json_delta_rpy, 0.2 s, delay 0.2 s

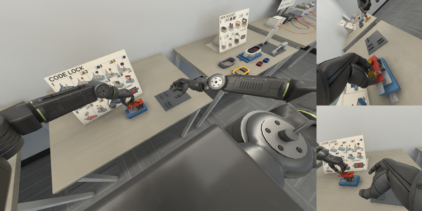R 396 -302 193, 13 75 -64, 98 -17 0, 32, tips 12 8 104, 12 70 105, 5 37 62, -8 34 55, -18 33 50. L 516 -88 108, 0 0 -100, -18 98 0, 14, tips 15 -25 104, 20 -52 105, 4 -52 105, -8 -34 50, -18 -33 45. Base. Camera 114 -39 623, 48 -29 -83, -52 -86 0

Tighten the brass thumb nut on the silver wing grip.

{"right": {"grip": 0.41}, "left": {"position": {"x": -0.3, "y": -0.3, "z": 0.1}, "rotation": {"roll": 0.0, "pitch": 0.0, "yaw": -3.8}, "grip": 0.00, "ring": {"ring_x": 0.1, "ring_y": -0.8, "ring_z": -1.0}}}
